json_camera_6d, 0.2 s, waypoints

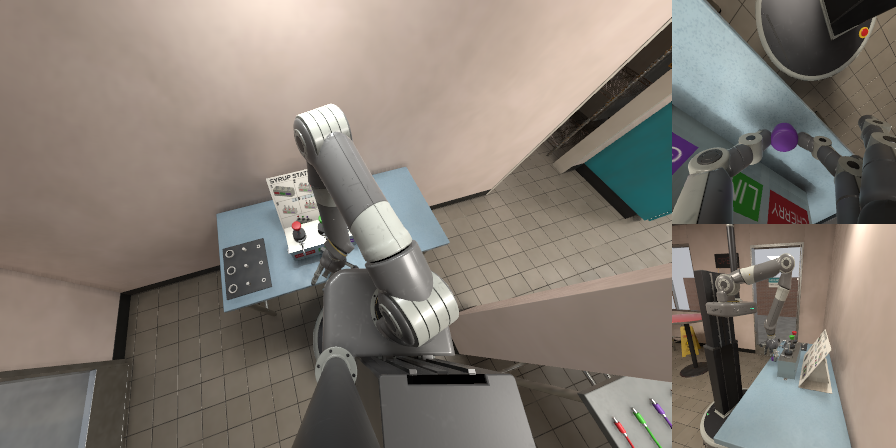R -20 190 1015, -11 42 90, -50 76 -42, 30, tips 0 -28 175, 30 104 172, 0 26 177, -30 104 172. Base. Head 0 63. Camera 1024, 0 -45 -89
{"arm": {"position": [-0.020, 0.190, 1.015], "rotation": [0.856, 0.500, -0.129, -0.504, 0.755, -0.419], "gripper": 0.030, "thumb": [0.000, -0.028, 0.175], "index": [0.030, 0.104, 0.172], "middle": [0.000, 0.026, 0.177], "ring": [-0.030, 0.104, 0.172]}, "base": [0.000, 0.000, 0.000], "head": [-0.008, 1.102]}

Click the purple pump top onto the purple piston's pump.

{"arm": {"position": [-0.011, 0.168, 0.979], "rotation": [0.847, 0.513, -0.136, -0.519, 0.747, -0.415], "gripper": 0.016, "thumb": [0.000, -0.008, 0.169], "index": [0.030, 0.100, 0.175], "middle": [0.000, -0.001, 0.166], "ring": [-0.030, 0.098, 0.175]}, "base": [0.000, 0.000, 0.000], "head": [-0.007, 1.102]}
